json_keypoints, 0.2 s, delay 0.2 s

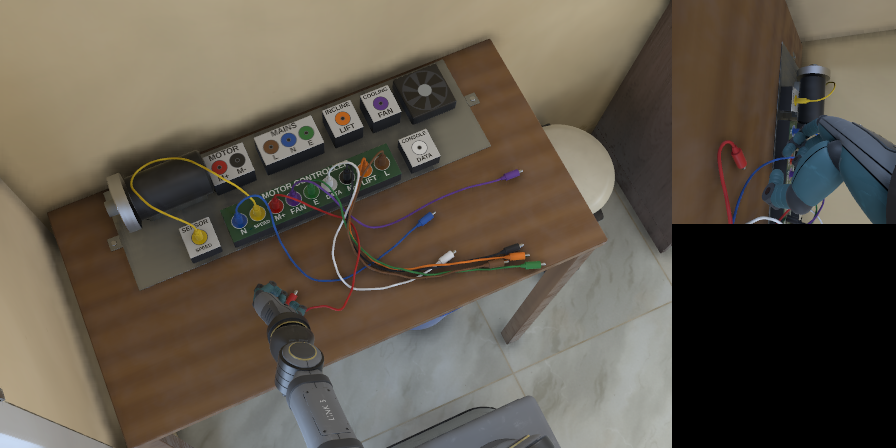R 476 193 65, 34 -52 -78, 86 52 2, 10, tips 15 23 91, 15 56 91, 5 36 63. Base. Camera 90 265 1424, 32 -13 -94, -41 -91 -1
{"arm": {"points": [436.0, 256.3, 158.8, 463.4, 185.4, 64.6, 489.4, 201.1, 65.3], "thumb": [14.5, 23.1, 90.7], "index": [14.8, 55.6, 91.4], "middle": [5.3, 36.5, 62.7]}, "base": [0.0, 0.0, 0.000]}

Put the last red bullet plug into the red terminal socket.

{"arm": {"points": [437.9, 259.1, 146.4, 467.7, 187.6, 53.5, 492.9, 204.6, 53.5], "thumb": [14.5, 22.9, 90.7], "index": [14.8, 55.7, 91.5], "middle": [5.3, 36.5, 62.9]}}
